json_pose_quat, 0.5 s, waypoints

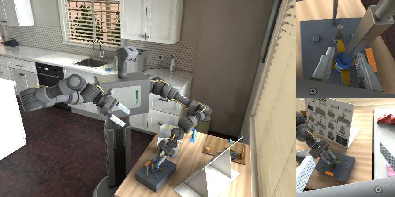R 507 -120 490, 41 71 -58, 86 -50 0, 110. L 473 96 120, 12 -67 -73, -98 -17 0, 36. Base. Camera 1373 -379 1016, -83 36 -42, 38 92 4
{"right": {"position": [0.507, -0.120, 0.490], "rotation": [0.230, -0.769, -0.443, -0.399], "gripper": 0.110}, "left": {"position": [0.473, 0.096, 0.120], "rotation": [0.237, 0.713, -0.597, 0.282], "gripper": 0.036}, "base": [0.000, 0.000, 0.000]}

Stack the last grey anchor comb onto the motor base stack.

{"right": {"position": [0.506, -0.120, 0.490]}, "left": {"position": [0.470, 0.182, 0.171], "rotation": [0.204, 0.778, -0.515, 0.297]}}
